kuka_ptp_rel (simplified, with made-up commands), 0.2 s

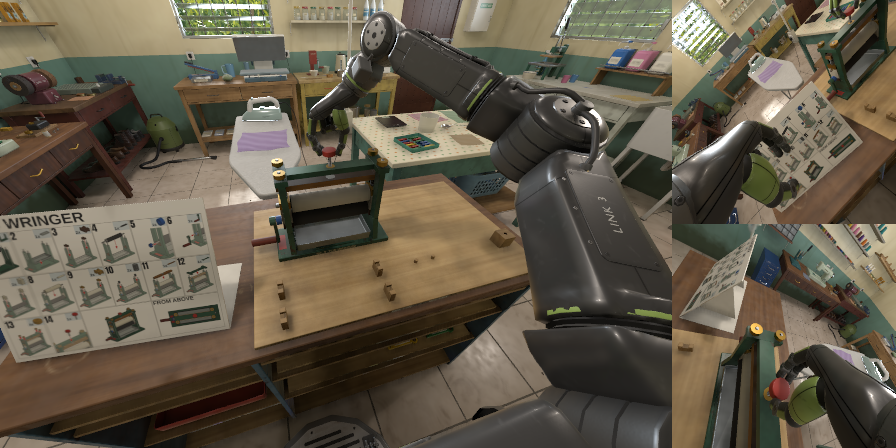R joints 111 30 -90 59 116 -76 -28, 598 -145 304, 0 -4 -100, 52 86 -3, 27, tips 15 26 124, 24 68 125, 6 68 125, -10 42 58, -21 41 53. L joints 131 82 -84 119 103 -94 26, 352 332 339, 0 0 -100, -97 26 0, 40, tips 14 -20 124, 24 -74 126, 7 -75 125, -10 -40 66, -22 -40 59. Torso joints 431. Base. Head -16 42. Camera 103 -21 527, 71 -20 -67, -27 -96 0

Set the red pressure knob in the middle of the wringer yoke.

R: PTP_REL {A1 -1.66, A2 1.42, A3 0.60, A4 1.74, A5 0.19, A6 1.70, A7 0.10}
R: GRIP(12.4)
R: SET_thumb({thumb_x 0.2, thumb_y 4.3, thumb_z -0.4})
R: SET_index({index_x 0.2, index_y -1.5, index_z -0.1})
R: SET_middle({middle_x -1.0, middle_y -2.3, middle_z -0.3})
L: PTP_REL {A1 -0.01, A2 -0.05, A3 0.00, A4 -0.01, A5 -0.01, A6 0.01, A7 0.03}
L: GRIP(39.9)
